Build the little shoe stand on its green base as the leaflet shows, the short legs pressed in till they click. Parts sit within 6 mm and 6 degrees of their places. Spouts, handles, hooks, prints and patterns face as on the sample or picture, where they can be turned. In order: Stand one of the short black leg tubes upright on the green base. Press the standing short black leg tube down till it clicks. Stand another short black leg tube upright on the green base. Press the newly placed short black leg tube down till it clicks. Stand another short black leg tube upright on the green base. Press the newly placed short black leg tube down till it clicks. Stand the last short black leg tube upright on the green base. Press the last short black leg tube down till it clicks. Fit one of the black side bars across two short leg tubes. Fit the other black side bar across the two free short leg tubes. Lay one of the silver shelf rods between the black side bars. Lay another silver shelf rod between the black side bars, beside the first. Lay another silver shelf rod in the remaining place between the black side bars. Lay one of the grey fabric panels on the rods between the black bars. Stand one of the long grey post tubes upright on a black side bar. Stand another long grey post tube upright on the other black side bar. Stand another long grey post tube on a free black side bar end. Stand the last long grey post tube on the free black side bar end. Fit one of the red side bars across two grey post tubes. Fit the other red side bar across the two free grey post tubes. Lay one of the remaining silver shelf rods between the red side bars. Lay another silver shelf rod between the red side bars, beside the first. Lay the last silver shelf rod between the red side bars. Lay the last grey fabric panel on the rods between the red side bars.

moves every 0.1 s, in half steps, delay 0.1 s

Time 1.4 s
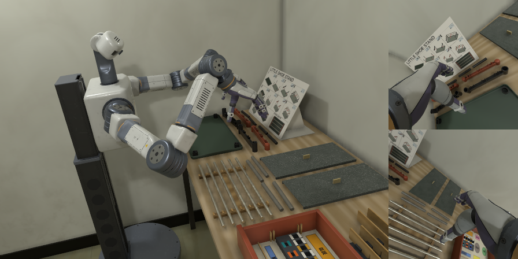C525 R531612507500600500598500521096t515488623i521606624m504606625r487607622l472604602e465619457 L533635627500600500402500479096t515512623i521394624m504394625r487393622l472396602e462624680

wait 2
Li501500500r500511501l500502501
Li502500500m501500500r500542494l502524507
Lm502500500r502564467l506554496
Li502500500r503552448l507561468
Lr502524456l505539455
Ll501511465
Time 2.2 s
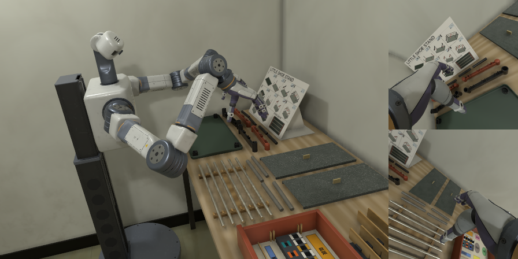C525 R531612507500600500598500521096t515488623i521606624m504606625r487607622l472604602e465619457 L533635627500600500402500479096t515512623i523395624m506394625r490460581l478458587e462624680

Lr500500495l500499483
Lt500499500i500501500m500501500r500499495
Lt500488501i500515501m500512500l501500497
hold
Lt500486501i500513500m500512500
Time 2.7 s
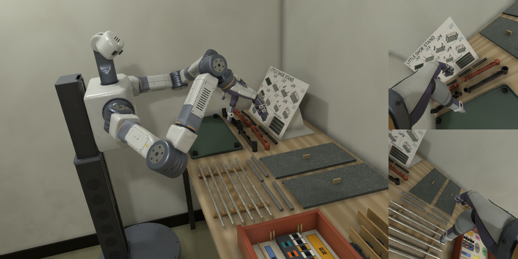C525 R531612507500600500598500521096t515488623i521606624m504606625r487607622l472604602e465619457 L533635627500600500402500479088t515506624i524404626m506401625r490460567l479461560e462624680

Lt500487500i500511500m500512500
Lt500487500i500512500m500512500
Lt500487500i500512500m500512500
Lt500488500i500512500m500512500
Lt500490500i500512500m500512500
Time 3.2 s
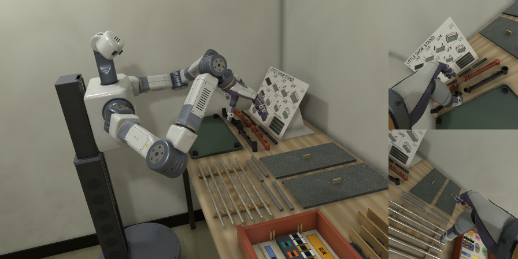C525 R531612507500600500598500521096t515488623i521606624m504606625r487607622l472604602e465619457 L533635627500600500402500479054t515488624i524421625m506417625r490460566l479461560e462624680

Lt500491500i500507500m500512500
Lt500491500i500506500m501505500
Lt500497500m501505500
Lt500496500m500503500
Lt500495499i499504499m500505499l500500499
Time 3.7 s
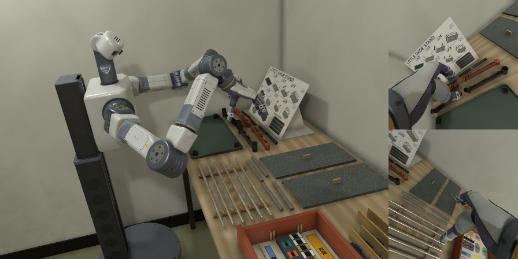C525 R531612507500600500598500521096t515488623i521606624m504606625r487607622l472604602e465619457 L533635627500600500402500479027t515474625i524433626m507431625r490460566l479461560e462624680

Lt501483496i499509498m499509497r500500497l500500497
R493496504501498498500 L506506500t500499500i500499500m500501500r501500500l500500499
R484490512501494496500 L517514498501500502500t500504501m500498501r500500501l500500501
R467482522504490495500 L530530496503500503500
R452478532504486493500 L543544495503500503500
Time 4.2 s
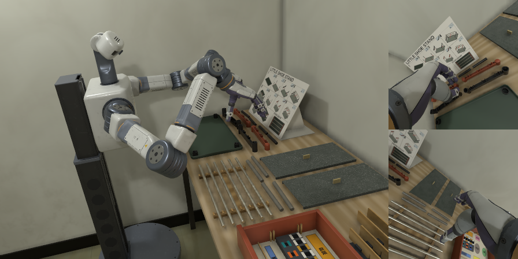C525 R530611508501600500597499523096t515488623i521606624m504606625r487607622l472604602e465619457 L535637627499600500402499479017t515468624i524436625m506436625r490460566l479461559e462624679

R436474538504482493500 L553562496504500501500m500499500
R420466540504480495500e481478486 L563576497504500501500
R418460535502478499500e483470487 L573588499504500501500
R422458526502478501500 L579592501504500501500
R438466516502480501500 L581594501
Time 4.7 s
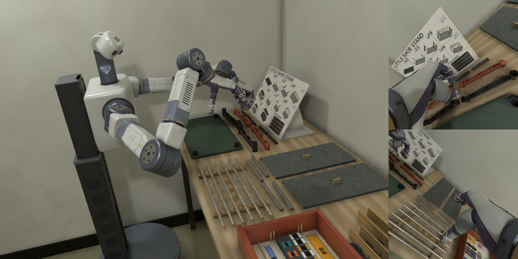C525 R511603517506600504592493539096t515488623i521606624m504606625r487607622l472604602e460614453 L550654626497600504402497479023t515472624i524434625m506434625r490460566l478461560e466630669

R454472508501482502500 L580594503504500499500
R472480503499486502500e495488495 L573588506503500497500
R487490501 L562576509
L547564509501500496500
R499500502 L533552507503500497500
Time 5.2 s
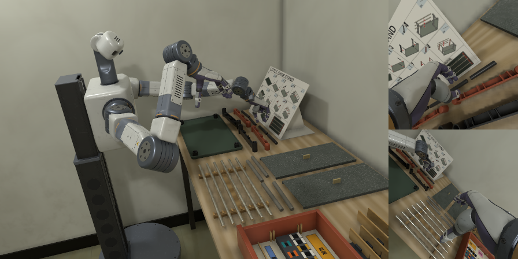C525 R503598518505600504587494549096t515488623i521606624m504606625r487607622l472604602e460612453 L566674628497600506402498479023t515472624i524434625m506434625r490460566l478461560e470633657

L519536505
L508518502
hold
L500498500499500498500
hold
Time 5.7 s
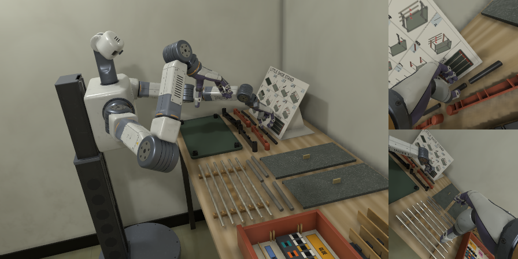C525 R503598519505600504587494549096t515488623i521606624m504606625r487607622l472604602e460612453 L571682629498600507402499479023t515472624i524434625m506434625r490460566l478461560e471634652

L500500500
L500504500
L500520500
L500534500502498501500
L498540499
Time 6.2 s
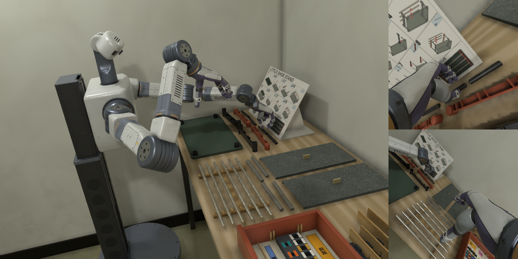C525 R503598519505600504587494549096t515488623i521606624m504606625r487607622l472604602e460612453 L571683629499600506402500479023t515472624i524434625m506434625r490460566l478461560e471635652

L500534500
L500526500
L501516498
L500510500
hold
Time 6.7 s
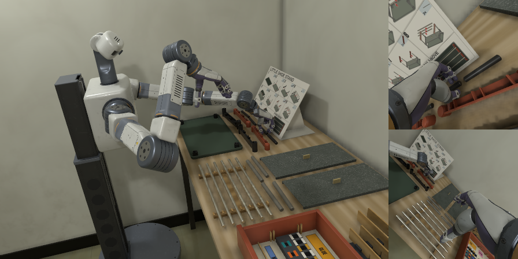C525 R503598519505600504587494549096t515488623i521606624m504606625r487607622l472604602e460612453 L571690629499600507402500478022t515472624i524434625m506435625r490460566l478461560e470638650

hold
Lt500495500i500504500m500504500
hold
Lt500494500i500505500m500505500
Lt500495500i500505500m500505500
Lt500495500i500505500m500505500
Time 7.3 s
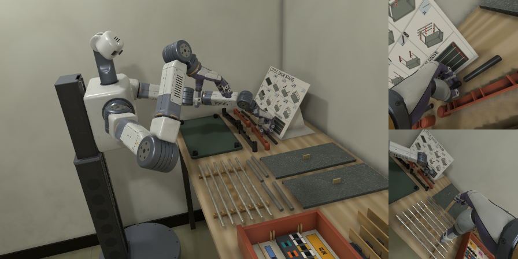C525 R503598519505600504587494549096t515488623i521606624m504606625r487607622l472604602e460612453 L571690629499600507402500478015t515468625i524438625m506439625r490460566l478461560e470638650

Lt500499500i500505500m500499500
Lt500494498i500502499m500502499r500500499
Lt501488496i499505498m500505497r500500497l501500498
Lt502481493i498507497m500509496
Li498508497m499509496r500500497l501500497
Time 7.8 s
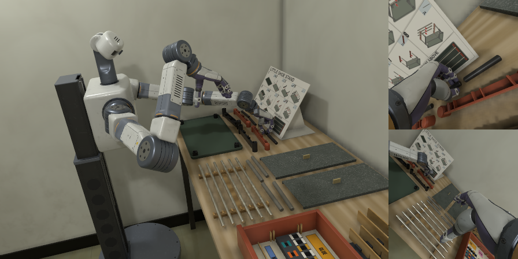C525 R503598519505600504587494549096t515488623i521606624m504606625r487607622l472604602e460612453 L571690629499600507402500478012t515467625i524440626m506440625r490460565l479461560e470638650

Li498509497m499509496r500500497l501500497
L498504501i499509497r500500497
L498500501r500500497l500500498
L499490502r500500497l500500498
L499474504496500499500e501486519
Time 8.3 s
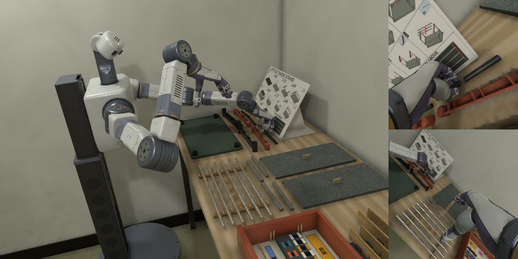C525 R503598519505600504587494549096t515488623i521606624m504606625r487607622l472604602e460612453 L571690629499600507402500478010t515465624i524440625m506440625r490460561l479461555e470638650

L493450509487502496500r500499497l500499498
L485434517475502493500
L475418524463500490500
L466414526460498489500r500499499l500499498
L463420521461494489500
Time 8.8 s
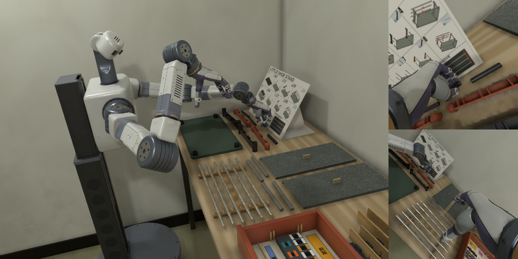C525 R503598519505600504587494549096t515488623i521606624m504606625r487607622l472604602e460612453 L569678631503600493402501478010t515465624i524440625m506440625r490459557l478460553e467637663

L468436512469494492500
L482464505481496495500r499499499
L493486502
hold
hold
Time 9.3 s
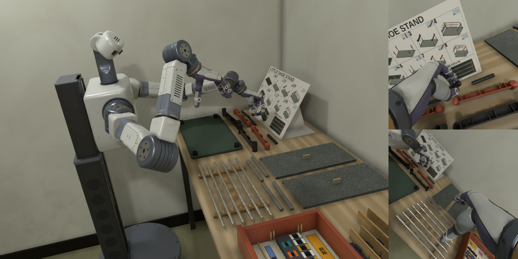C525 R503598519505600504587494549096t515488623i521606624m504606625r487607622l472604602e460612453 L563665633511595471403503475010t515465624i524440625m506440625r490458556l478459551e460640675

hold
B500496500
B500485500
B500471500
B500457500
